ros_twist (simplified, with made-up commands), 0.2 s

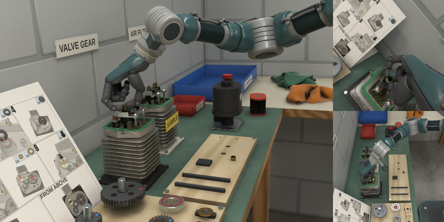R 615 -13 995, 0 0 -100, 93 36 0, 0, tips 9 37 106, 27 55 107, 7 45 72, -10 41 64, -22 41 57. Base. Camera 176 746 1240, 38 -88 -28, -92 -39 -5

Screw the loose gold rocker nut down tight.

twist: {linear: {x: 0.000, y: 0.000, z: 0.000}, angular: {x: 0.00, y: 0.00, z: 0.00}}
gripper: {position: 0.001}
thumb: {thumb_x: 0.006, thumb_y: -0.003, thumb_z: 0.003}
index: {index_x: 0.000, index_y: 0.000, index_z: 0.000}
middle: {middle_x: 0.000, middle_y: 0.000, middle_z: 0.000}
ring: {ring_x: 0.000, ring_y: 0.000, ring_z: 0.000}
little: {little_x: 0.000, little_y: 0.000, little_z: 0.000}
cmd_vel: {linear: {x: 0.000, y: 0.000}, angular: {z: 0.00}}
